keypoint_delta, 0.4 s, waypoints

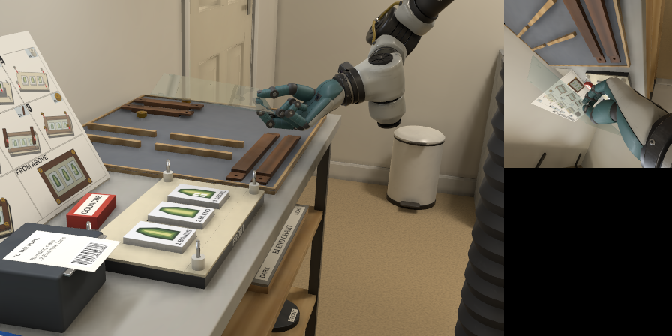R 28 260 1065, -92 -34 -21, -33 94 -8, 0, tips 17 50 121, 23 62 124, 7 62 123, -10 43 56, -22 41 51. Base. Camera 434, 1 35 94, 100 -3 0

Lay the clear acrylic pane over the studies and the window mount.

R495502498501500500501500500t503530480i498482493m499485493r500500500l500500500 B498502506
